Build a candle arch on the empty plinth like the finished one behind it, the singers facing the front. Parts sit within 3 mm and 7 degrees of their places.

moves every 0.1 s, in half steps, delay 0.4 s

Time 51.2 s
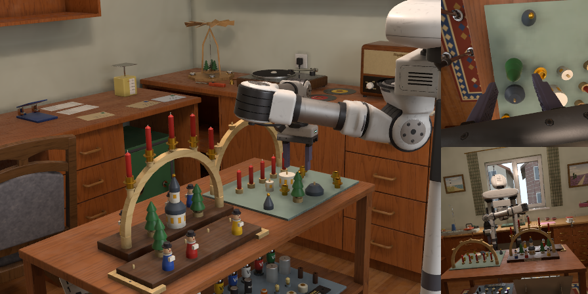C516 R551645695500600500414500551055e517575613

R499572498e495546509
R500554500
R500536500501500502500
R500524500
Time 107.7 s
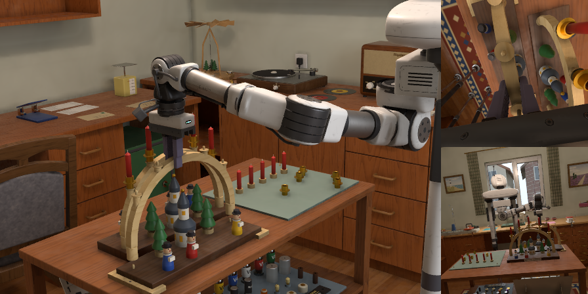C516 R467615612500600500425499566018e539574560

R500512500
R500510500
R500508500
R500506500
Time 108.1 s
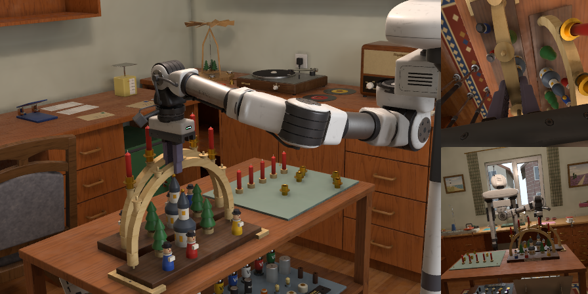C516 R467618612500600500424500565018e539575560

R500504500
hold
hold
R500500500
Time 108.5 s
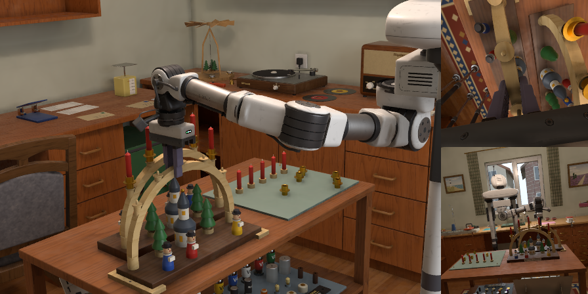C516 R467621612500600500424500565018e539576559

hold
hold
hold
R500500500500500500518
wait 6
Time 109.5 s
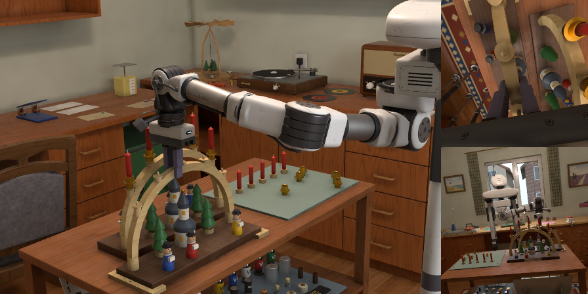C516 R467621612500600500424499565027e539576559

hold
hold
hold
hold
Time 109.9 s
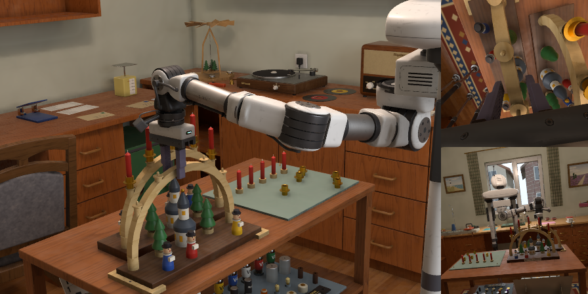C516 R467621612500600500424499565036e539576559

hold
hold
hold
R500488500
